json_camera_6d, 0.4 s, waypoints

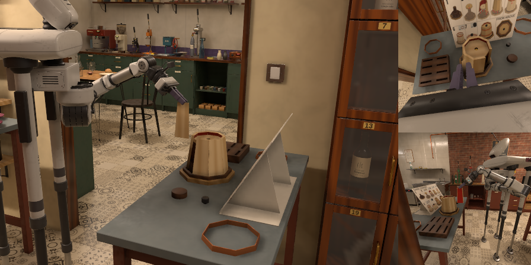R -66 -130 1569, 69 71 -13, -36 18 -91, 9. Base. Camera 587, 3 -96 -27
{"arm": {"position": [-0.066, -0.130, 1.569], "rotation": [0.625, -0.680, -0.384, -0.361, 0.184, -0.914], "gripper": 0.009}, "base": [0.000, 0.000, 0.000]}

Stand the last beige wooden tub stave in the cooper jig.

{"arm": {"position": [-0.093, -0.091, 1.499], "rotation": [0.528, -0.629, -0.571, -0.676, 0.097, -0.731], "gripper": 0.000}, "base": [0.000, 0.000, 0.000]}
